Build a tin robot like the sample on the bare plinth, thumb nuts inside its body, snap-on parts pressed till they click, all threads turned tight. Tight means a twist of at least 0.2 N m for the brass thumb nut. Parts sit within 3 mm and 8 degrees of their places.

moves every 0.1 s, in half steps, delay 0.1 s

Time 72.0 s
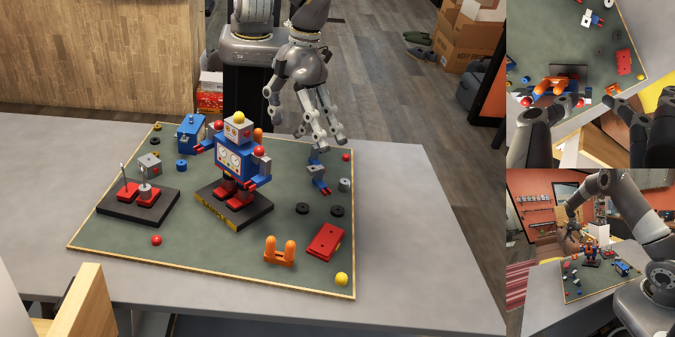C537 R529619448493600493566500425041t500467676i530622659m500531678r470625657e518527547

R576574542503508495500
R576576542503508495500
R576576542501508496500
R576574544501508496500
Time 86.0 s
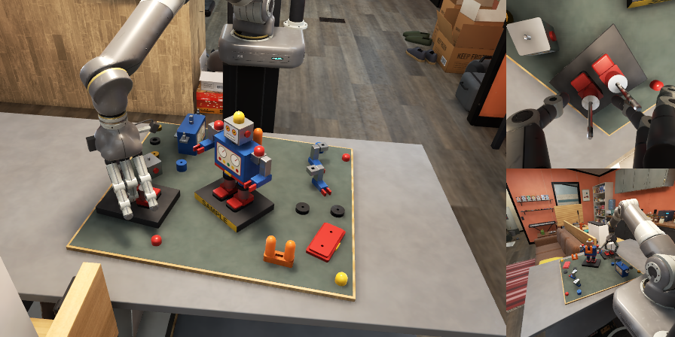C537 R430668451500600500552500414076t500449676i530620661m500548678r470621661e473558530

Rr500503497
hold
Ri500502498
R500498500
R500490500
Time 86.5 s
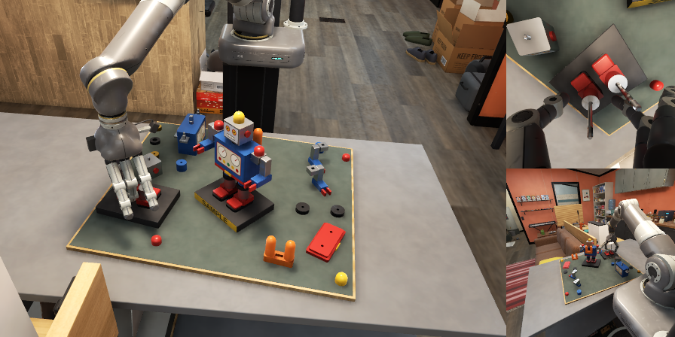C537 R430668451500600500552500414076t500449676i530623659m500548678r470624657e473558530

R502480500500502500500i500503497
R508472501500512500500
R516468499500526500500
R526474498500542500500e532482499
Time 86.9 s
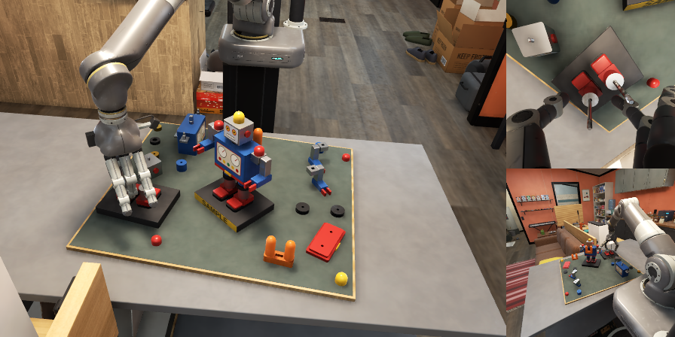C537 R431664451500600500548500412076t500449676i530622659m500548678r470624657e474556531

R534484498500554500500e539484493
R540496497500562500500
R538504498500564500500
R532514499502554498500
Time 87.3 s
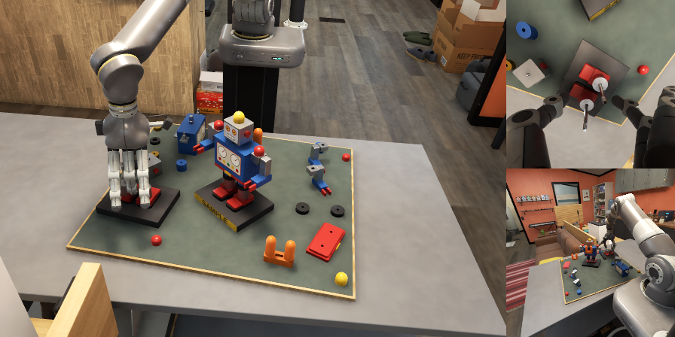C537 R438660450500600500511500401076t500449676i530622659m500548678r470624657e482552530

R524518498500540500500
R514522500500524500500
R508518501500510500500
hold
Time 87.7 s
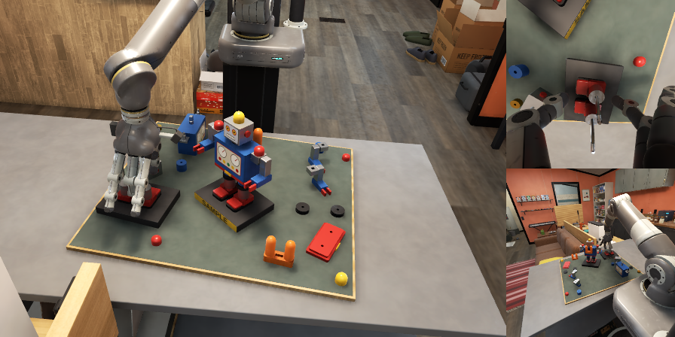C537 R443664450500600500478500402076t500449676i530622659m500548678r470624657e486553528

R500502500500500500500
hold
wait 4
Rt500497501m500503501
Rt500487504m500513503
